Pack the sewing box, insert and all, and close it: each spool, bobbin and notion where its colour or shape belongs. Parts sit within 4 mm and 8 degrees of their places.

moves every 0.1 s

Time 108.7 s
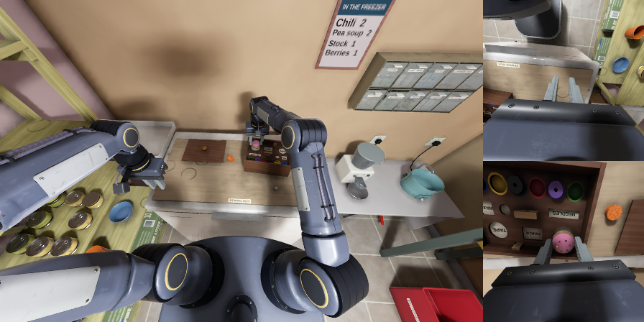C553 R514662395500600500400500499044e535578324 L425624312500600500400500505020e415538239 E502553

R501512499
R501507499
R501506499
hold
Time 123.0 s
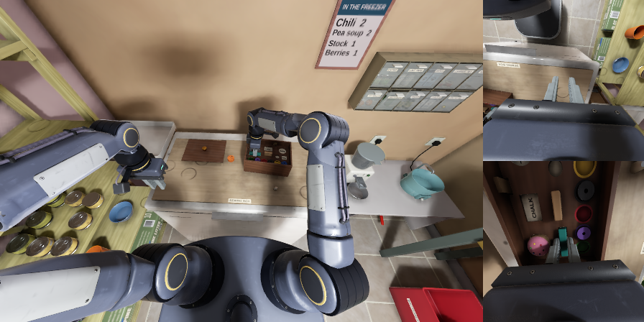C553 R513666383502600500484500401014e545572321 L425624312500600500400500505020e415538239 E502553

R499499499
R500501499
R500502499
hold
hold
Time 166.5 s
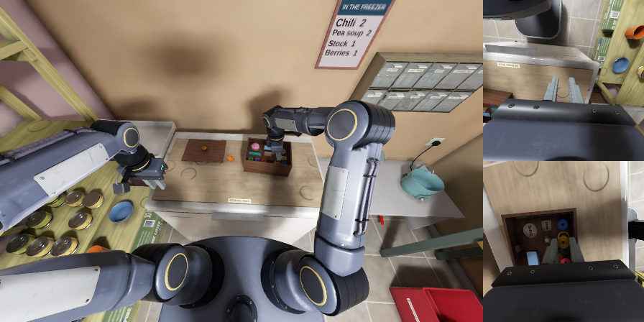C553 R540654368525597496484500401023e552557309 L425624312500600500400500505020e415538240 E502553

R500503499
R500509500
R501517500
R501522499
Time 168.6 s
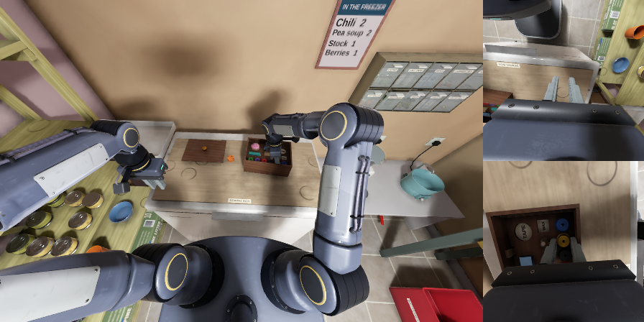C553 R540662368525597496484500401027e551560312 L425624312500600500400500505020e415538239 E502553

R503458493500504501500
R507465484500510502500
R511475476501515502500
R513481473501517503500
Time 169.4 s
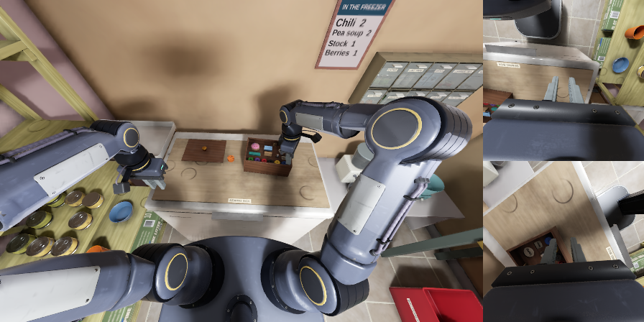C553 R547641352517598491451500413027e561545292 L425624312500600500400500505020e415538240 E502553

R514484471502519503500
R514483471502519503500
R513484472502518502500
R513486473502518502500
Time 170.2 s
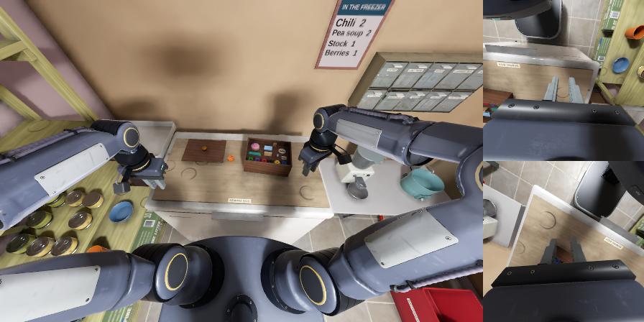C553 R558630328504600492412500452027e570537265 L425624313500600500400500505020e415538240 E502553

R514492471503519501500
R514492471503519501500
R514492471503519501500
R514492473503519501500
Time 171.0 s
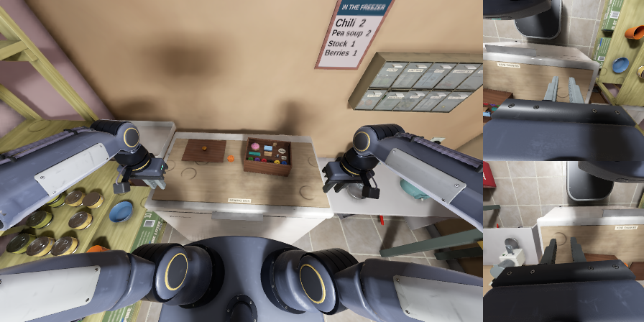C553 R569624308500600500400500500027e575539235 L425624313500600500400500505020e415538240 E502553

R503497493500504500500
R501499497500502500500
hold
hold
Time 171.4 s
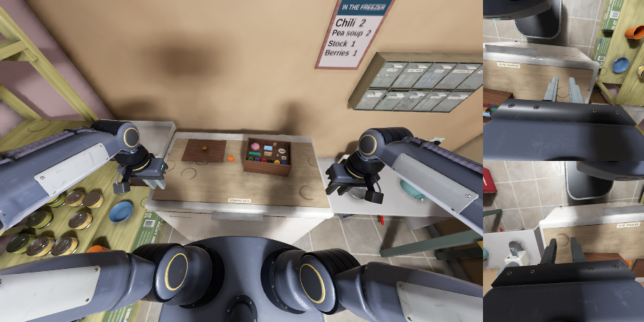C553 R570624306500600500400500505027e575539232 L425624313500600500400500505020e415538240 E502553

hold
hold
hold
R500500500
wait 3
B499500496
B497499485
B494498470
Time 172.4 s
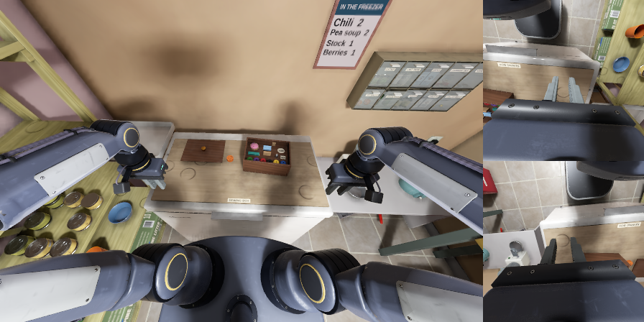C553 R570624306500600500400500505027e576539232 L425624313500600500400500505020e415538240 E502553

B491497454
B488496441
B485495432
B484495428
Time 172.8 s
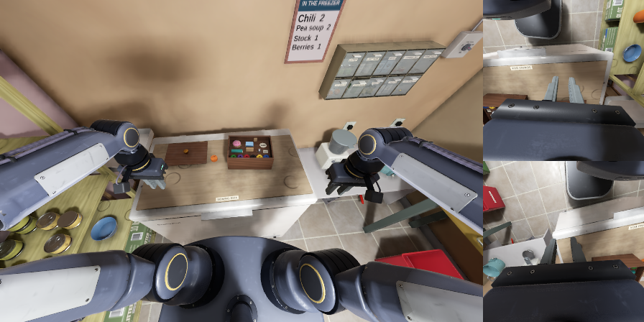C553 R570624306500600500400500505027e576539229 L425624313500600500400500505020e415538241 E502553

B485495427
B486496430
B487496437
B489496448
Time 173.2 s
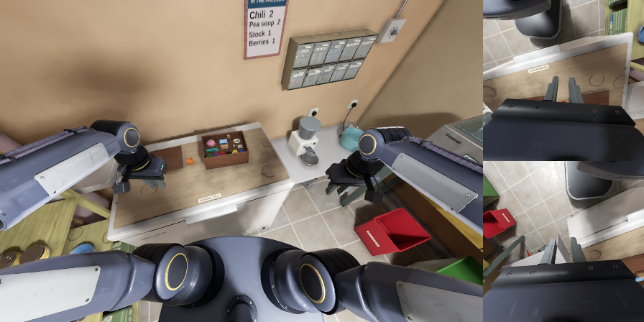C553 R569624306500600500400500504027e575539230 L425624313500600500400500505020e415538241 E502553

B492497463
B496499479
B499500490
B500500485
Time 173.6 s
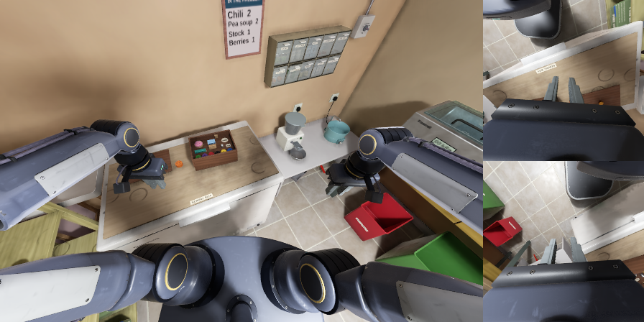C553 R570624306500600500400500504027e575539233 L425624313500600500400500505020e415538240 E502553

B499500470
B498500454
B498501441
B498501432
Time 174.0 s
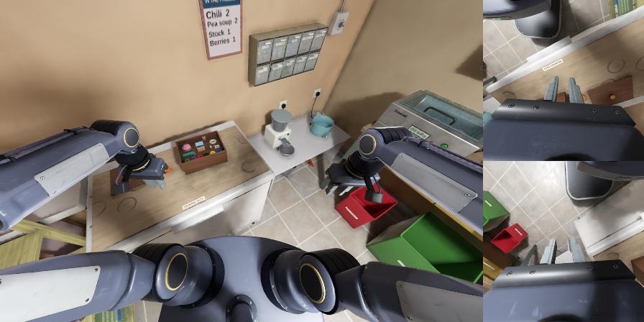C553 R570624306500600500400500504027e575539232 L425624313500600500400500505020e415538240 E502553

B498501426
B498500428
B498500429
B499501439
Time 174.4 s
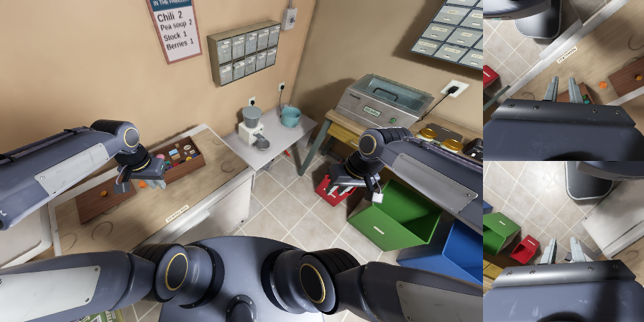C553 R570624306500600500400500505027e575539232 L425624313500600500400500505020e415538240 E502553

B499501449
B499500465
B499500481
hold
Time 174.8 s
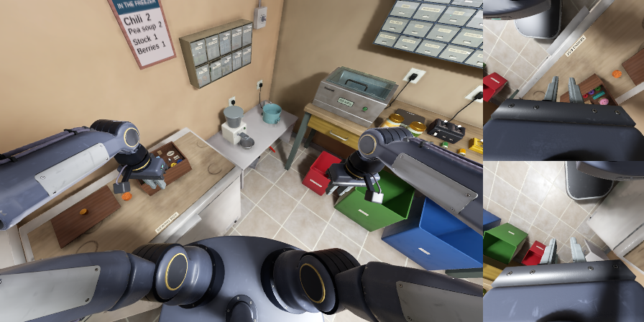C553 R570624306500600500400500505027e575539232 L425624313500600500400500505020e415538240 E502553

hold
hold
hold
L500500500500500500515
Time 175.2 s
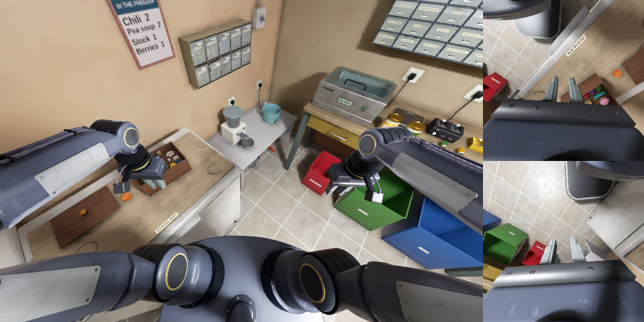C553 R570624306500600500400500504027e575539232 L425624313500600500400500505020e415538240 E502553

L496501502500497500500
L491502506499493500500
L483504512498488500500
L478506518498484500500
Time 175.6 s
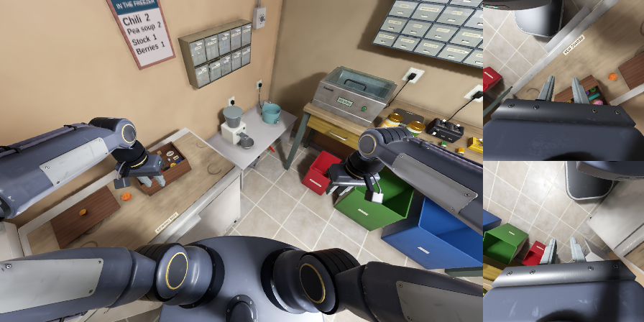C553 R570624306500600500400500504027e575539232 L420625316501600498400500493035e415537244 E502553

L475508521498481500500
L474508520497480500500
L473508520497480499500
L474507520498480499500
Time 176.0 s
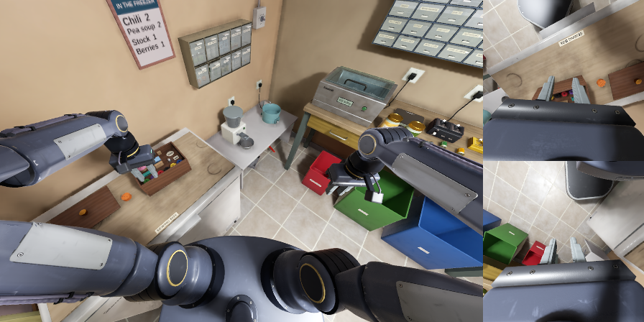C553 R570624306500600500400500504027e575539232 L410629325503600494406501465035e415537257 E502553

L474507521498480499500
L474508521498479499500
L474508521498480499500
L474507520498480499500
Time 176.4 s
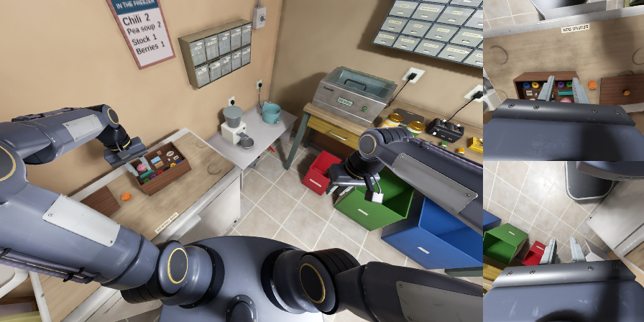C553 R570624306500600500400500504027e576539232 L399632334507599492421500439035e414539270 E502553

L474507521498480499500
L475508521499480499500
L475510520499481498500
L475512520499481498500
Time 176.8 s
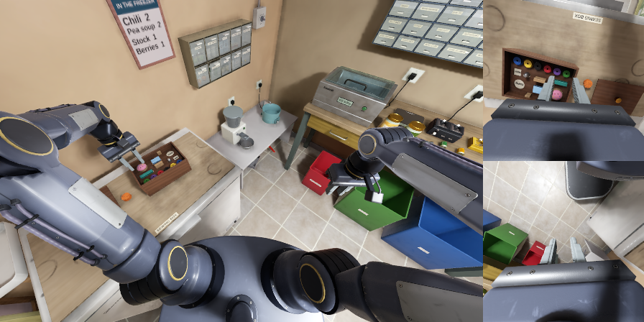C553 R570624306500600500400500504027e576539232 L388636343512599492441500419035e412544282 E502553

L475514521499481498500
L475515521499480498500
L475515521499480498500
L475515521499480498500
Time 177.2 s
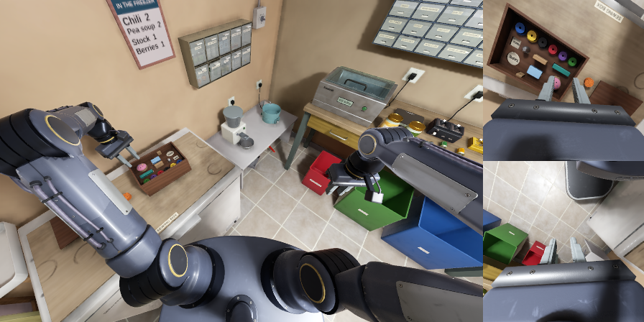C553 R570624306500600500400500505027e576539232 L378642353517598493466500406035e407552294 E502553

L475515521500480498500
L474515521500480498500
L474515522500480497500
L474515522500480497500
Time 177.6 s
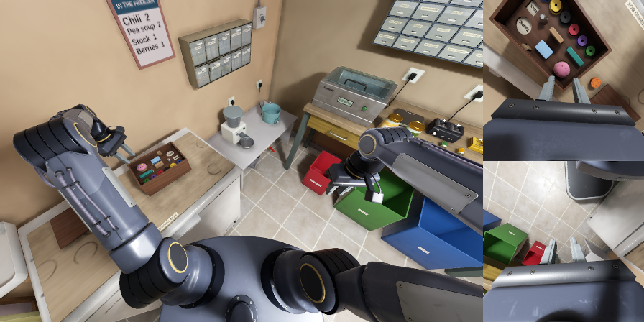C553 R570624306500600500400500504027e576539232 L367649362522598498494499400035e402564304 E502553

L474515522501480498500
L475514522501480498500
L479512519501483498500
L484512514501487498500
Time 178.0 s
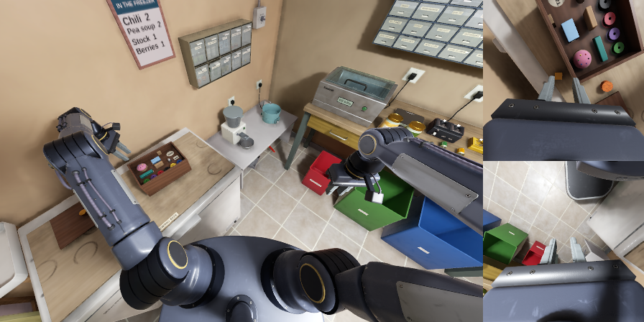C553 R570624306500600500400500504027e576539232 L358655371525597505520499402035e395579311 E502553

L490515509501492499500
L495520504501495500500
L498519502
L500516500
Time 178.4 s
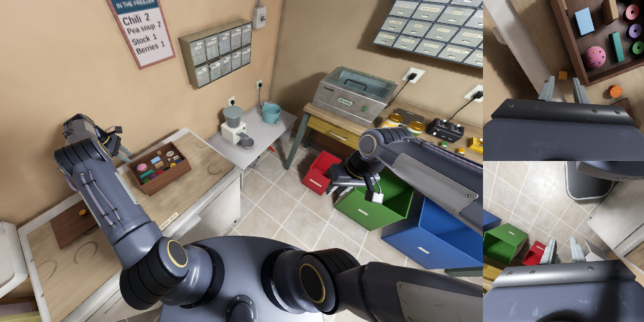C553 R570624306500600500400500505027e576539232 L355663373525597507527500404035e392586313 E502553

L500508499
hold
L501499499
hold
L501499499
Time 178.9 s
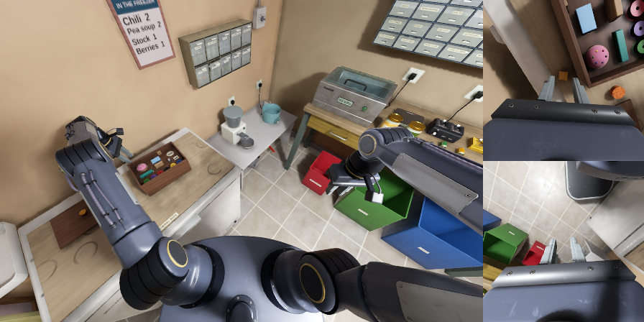C553 R570624306500600500400500505027e576539232 L355664373525597507526500404035e392587313 E502553

hold
L501498499
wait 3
L501506499500501500500
L501515499
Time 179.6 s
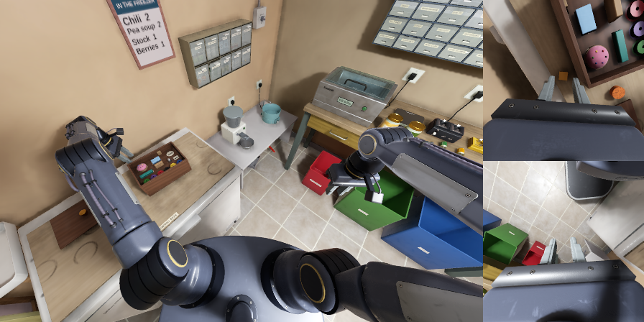C553 R570624306500600500400500505027e576539232 L355665373525597507526500403035e392587313 E502553

L501525499
L501529499
L501528499
L501522499
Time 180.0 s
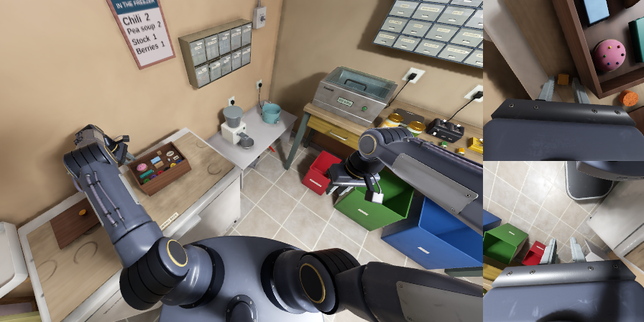C553 R570624306500600500400500504027e576539232 L356676373525597507526500403035e391593315 E502553

L500514499
L500508498
hold
L501500499
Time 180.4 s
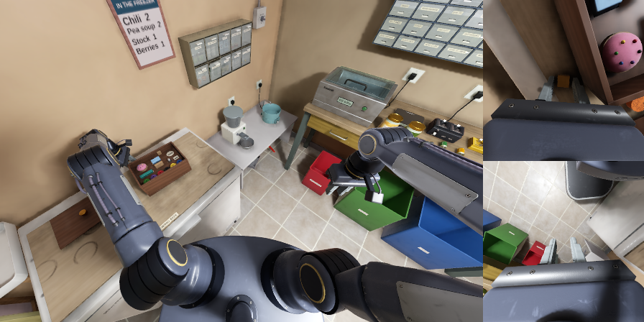C553 R570624306500600500400500505027e576539232 L356681372525597507526500403035e391596315 E502553

hold
L501499500500500500485
hold
hold
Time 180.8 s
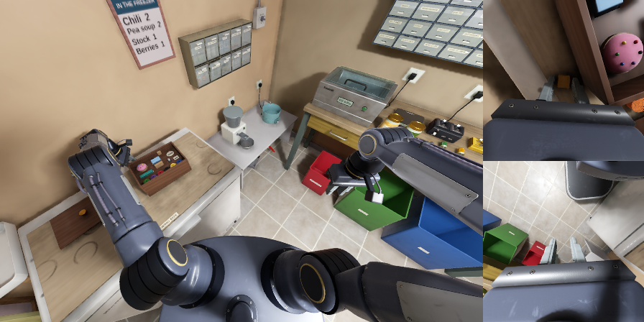C553 R570624306500600500400500505027e576539232 L356681373525597507526500403034e391596315 E502553

hold
hold
hold
L501494499
L501486499
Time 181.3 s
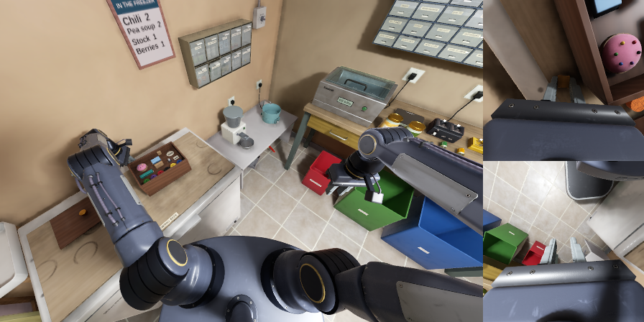C553 R570624306500600500400500504027e576539232 L356680373525597507526500403023e391596315 E502553

L502473499
L503459499
L505450499500499500500
L507449500
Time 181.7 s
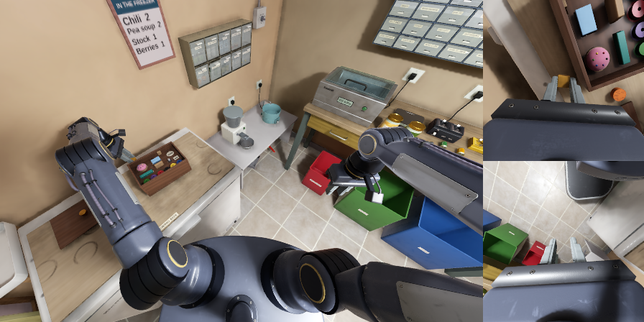C553 R570624306500600500400500505027e576539232 L357664373525597507527500404023e393587313 E502553

L512459500499497500500
L519471501500495500500
L532484502500492500500
L544492504500489500500
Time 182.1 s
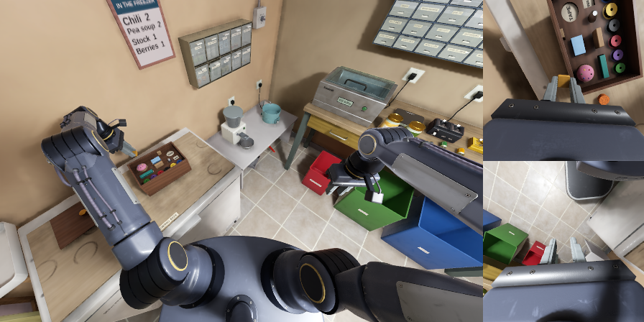C553 R570624306500600500400500505027e576539232 L367653374524597509535500406023e398575311 E502553

L554496505500487500500
L556499505500487500500
L557500505500486500500
L555500505500486500500
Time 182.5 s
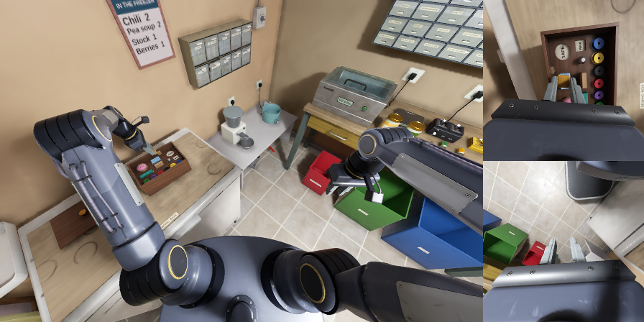C553 R570624306500600500400500505027e576539232 L389653376522597513553500415023e410562308 E502553

L552500504500487500500
L549500504500488500500
L538501503500490500500
L525501502500494500500
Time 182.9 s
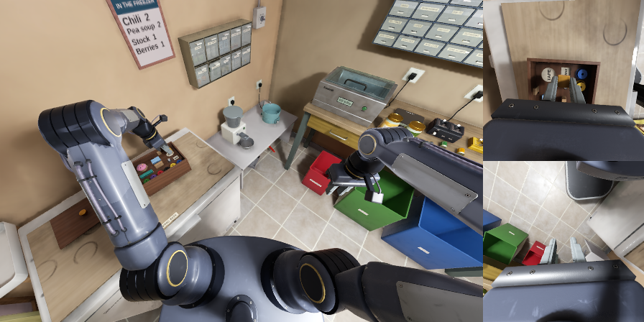C553 R569624306500600500400500504027e575539232 L407654378519597517565500424023e419555307 E502553

L514501500500497499500
hold
hold
hold
hold
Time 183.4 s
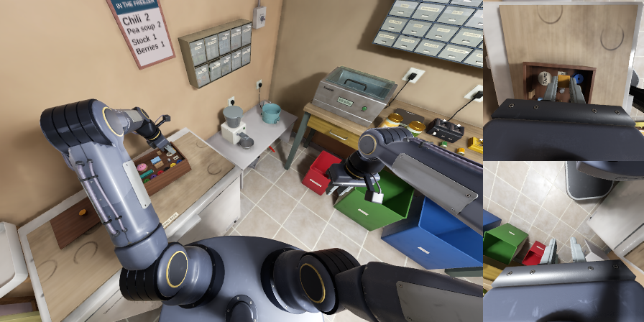C553 R570624306500600500400500504027e576539232 L410654378520597517566499425023e421555306 E502553

L500506500
L499513500
L499520500
L500522499
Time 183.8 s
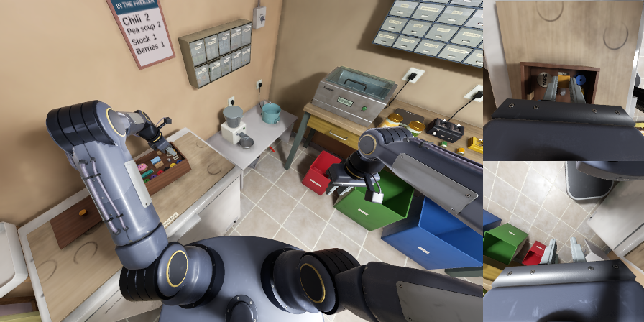C553 R570624306500600500400500505027e575539232 L409658378520597517566499425023e420557309 E502553

L500518499
L500512499
L500507500
L500505499
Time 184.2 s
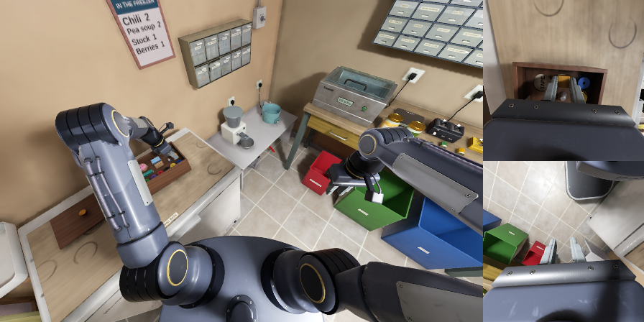C553 R570624306500600500400500505027e576539232 L409665378520597517566499425023e419560311 E502553

L500503499
hold
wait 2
L500499499500500500510
L500499499500500500508
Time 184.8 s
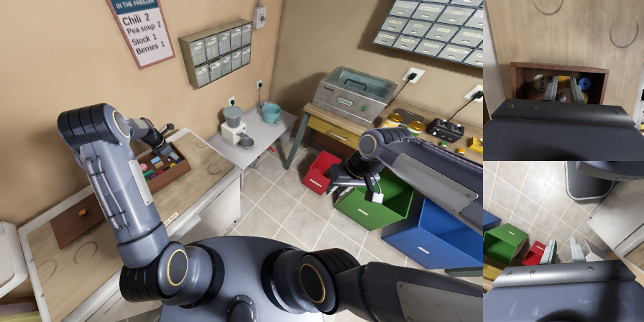C553 R570624306500600500400500505027e576539232 L409666378520597517566499425023e419560311 E502553

hold
hold
L500495499
L500486499
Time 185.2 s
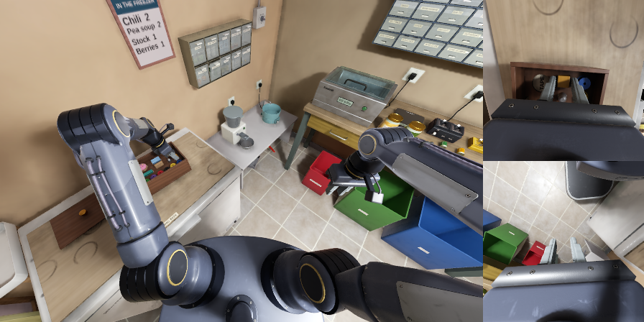C553 R570624306500600500400500504027e576539232 L409666378520597517566499425031e419560311 E502553

L493479492500503501500
L482478481499509503500
L471482470497514504518
L465489464497517504500
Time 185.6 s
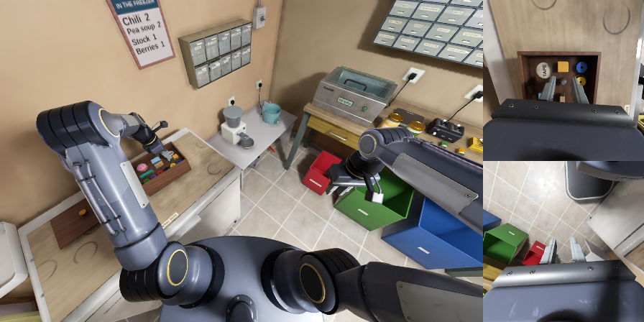C553 R570624306500600500400500504027e575539232 L403658372518597513558500418031e418555306 E502553

L460494460497519505500
L460496460497520505500
L460496461497520506500
L459497460498520506500
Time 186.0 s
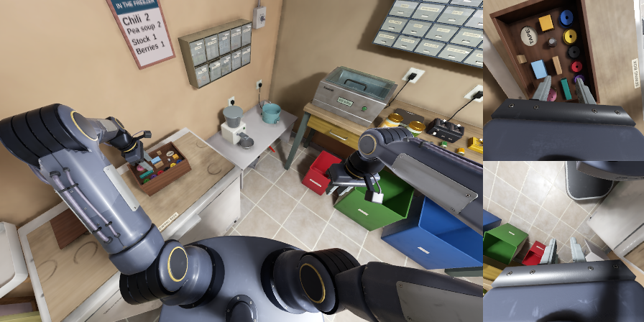C553 R570624306500600500400500504027e576539232 L388656358514599506537500407049e412553299 E502553

L460498461498519506500
L461499462499519506500
L465500466499517505500
L472501472500514504500
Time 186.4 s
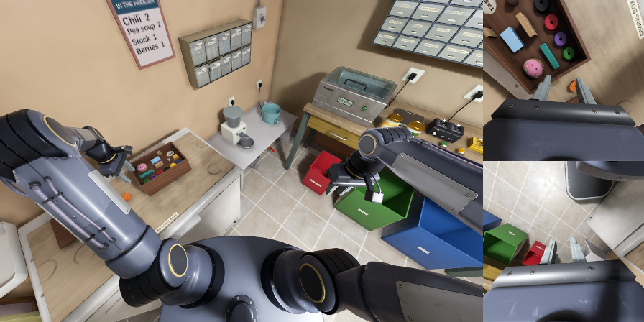C553 R570624306500600500400500504027e576539232 L372656343507600501510500400049e407551292 E502553

L479509479500511503500
L481524482500509503500
L483536484500508503500
L484541484500507503500
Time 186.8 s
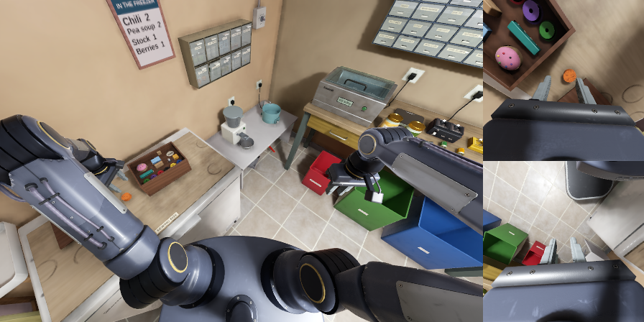C553 R570624306500600500400500504027e576539232 L361665334502600500493500400049e402554293 E502553

L488534487500506502500
L492525491500504502500
L496513495
L498504497500501501500
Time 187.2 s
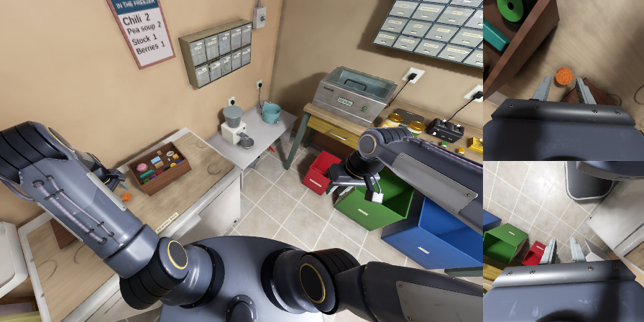C553 R570624306500600500400500505027e576539232 L358676330500600500487500401049e398559295 E502553

hold
hold
hold
L501503499
L502508499
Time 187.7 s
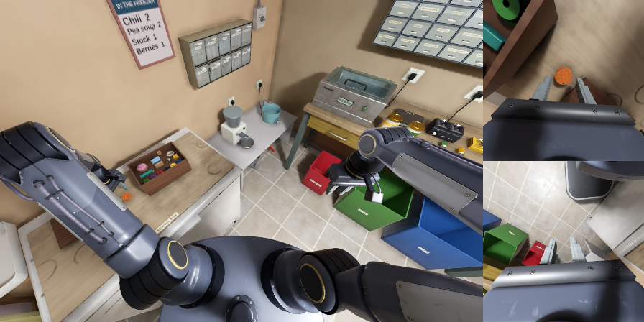C553 R570624306500600500400500505027e576539232 L357676330499600500486500401049e398560296 E502553

L502511499
L501511499500500499500
L500508499
L500505499
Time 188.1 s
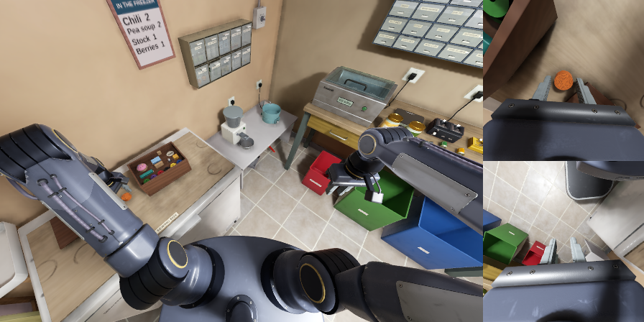C553 R570624306500600500400500504027e576539232 L358681330500600500486500401049e396562297 E502553

hold
hold
hold
L500499499501500500484
hold
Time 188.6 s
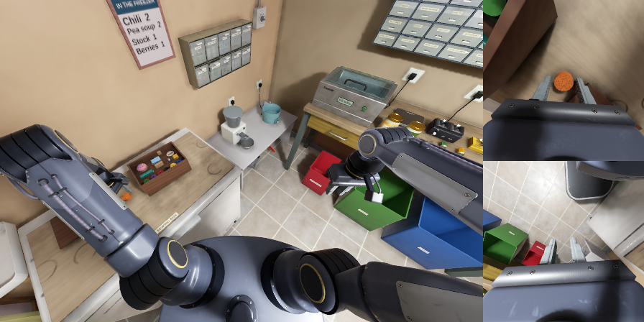C553 R570624306500600500400500505027e576539232 L358682330500600500486500401049e396563298 E502553

hold
hold
hold
hold
L501495499
